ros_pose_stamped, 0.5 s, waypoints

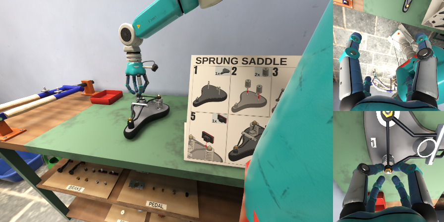R 563 -354 111, 0 1 -100, 31 95 1, 27, tips 0 -21 123, 20 0 123, 0 19 123, -20 0 123. L 420 -9 525, 0 0 -100, 0 -100 0, 126, tips 0 73 123, 73 0 123, 0 -73 123, -73 0 123. Base. Head -49 29. Camera 136 -68 277, 58 -66 -48, -75 -66 0
right_pose: {position: {x: 0.5631, y: -0.3544, z: 0.1109}, orientation: {x: 0.158, y: 0.987, z: 0.003, w: 0.002}}
right_gripper: {position: 0.0266}
right_thumb: {thumb_x: 0.0000, thumb_y: -0.0206, thumb_z: 0.1229}
right_index: {index_x: 0.0200, index_y: 0.0000, index_z: 0.1228}
right_middle: {middle_x: 0.0000, middle_y: 0.0194, middle_z: 0.1226}
right_ring: {ring_x: -0.0204, ring_y: 0.0000, ring_z: 0.1230}
left_pose: {position: {x: 0.4197, y: -0.0088, z: 0.5250}, orientation: {x: 1.000, y: 0.000, z: -0.001, w: 0.000}}
left_gripper: {position: 0.1261}
left_thumb: {thumb_x: 0.0000, thumb_y: 0.0727, thumb_z: 0.1231}
left_index: {index_x: 0.0728, index_y: 0.0000, index_z: 0.1231}
left_middle: {middle_x: 0.0000, middle_y: -0.0728, middle_z: 0.1231}
left_ring: {ring_x: -0.0728, ring_y: 0.0000, ring_z: 0.1231}
base: {forward: 0.0000, left: 0.0000, turn_left: 0.000}
head: {pan: -0.850, tilt: 0.498}

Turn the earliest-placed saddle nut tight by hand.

right_pose: {position: {x: 0.5598, y: -0.3515, z: 0.1239}, orientation: {x: 0.026, y: 1.000, z: 0.003, w: 0.000}}
right_gripper: {position: 0.0271}
right_thumb: {thumb_x: 0.0000, thumb_y: -0.0211, thumb_z: 0.1224}
right_index: {index_x: 0.0205, index_y: 0.0000, index_z: 0.1228}
right_middle: {middle_x: 0.0000, middle_y: 0.0199, middle_z: 0.1226}
right_ring: {ring_x: -0.0210, ring_y: 0.0000, ring_z: 0.1230}
left_pose: {position: {x: 0.4196, y: -0.0089, z: 0.5251}, orientation: {x: 1.000, y: 0.000, z: 0.000, w: 0.000}}
base: {forward: 0.0001, left: 0.0000, turn_left: 0.000}
